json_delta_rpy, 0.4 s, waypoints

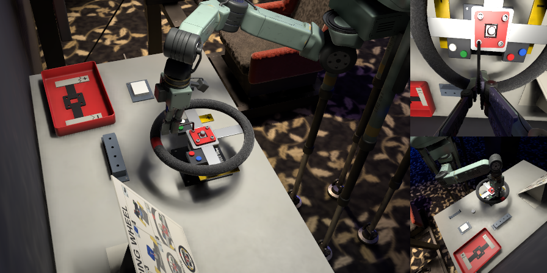R 805 141 1006, 14 0 -99, -5 100 -1, 4. Base. Camera 1033 967 1844, -26 -65 -71, -94 33 4

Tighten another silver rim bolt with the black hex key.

{"arm": {"position": {"x": -0.5, "y": -8.6, "z": 0.9}, "rotation": {"roll": -0.1, "pitch": 0.1, "yaw": -7.0}, "grip": 0.00}}
